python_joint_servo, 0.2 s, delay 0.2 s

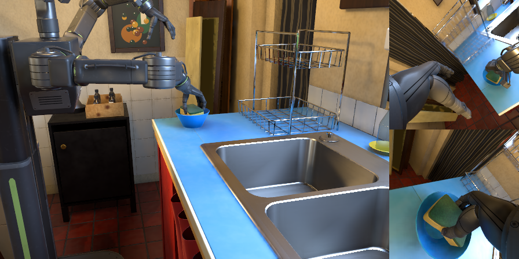R joints 89 18 -96 97 54 -66 67, 545 45 64, 0 0 -100, 93 36 0, 49, tips 14 8 105, 17 69 105, 3 70 106, -11 66 102, -23 66 91. L joints 154 48 -118 116 103 -76 62, 447 171 345, 0 0 -100, -100 0 0, 81, tips 13 10 103, 18 -89 104, 3 -90 105, -11 -90 102, -24 -88 86. Torso joints 734. Camera 250 -1227 417, 22 92 -32, 97 -23 -1
right.servo_j([1.547, 0.320, -1.673, 1.689, 0.946, -1.157, 1.165])
right.gripper.move(0.049)
right.move_thumb(0.014, 0.008, 0.105)
right.move_index(0.017, 0.069, 0.105)
right.move_middle(0.003, 0.070, 0.106)
right.move_ring(-0.011, 0.066, 0.102)
right.move_little(-0.023, 0.066, 0.091)
left.servo_j([2.683, 0.835, -2.058, 2.025, 1.795, -1.326, 1.086])
left.gripper.move(0.081)
left.move_thumb(0.013, 0.010, 0.103)
left.move_index(0.018, -0.089, 0.104)
left.move_middle(0.003, -0.090, 0.105)
left.move_ring(-0.011, -0.090, 0.102)
left.move_little(-0.024, -0.088, 0.086)
torso.move(0.734)

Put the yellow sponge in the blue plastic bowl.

right.servo_j([1.515, 0.317, -1.687, 1.682, 0.907, -1.140, 1.178])
right.gripper.move(0.033)
right.move_thumb(0.013, 0.014, 0.104)
right.move_index(0.018, 0.067, 0.105)
right.move_middle(0.003, 0.069, 0.106)
right.move_ring(-0.010, 0.065, 0.103)
